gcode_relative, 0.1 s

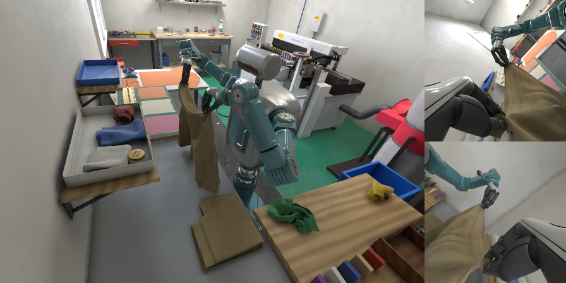R 398 -175 478, 25 37 -90, 22 88 42, 0, tips 14 37 125, 22 51 126, 3 52 126. L 399 137 477, 25 -36 -90, -22 88 -42, 0, tips 15 -40 125, 21 -52 126, 6 -48 126. Base. Camera 683 816 860, -35 -73 -59, -92 38 7

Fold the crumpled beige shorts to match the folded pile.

G4 P0
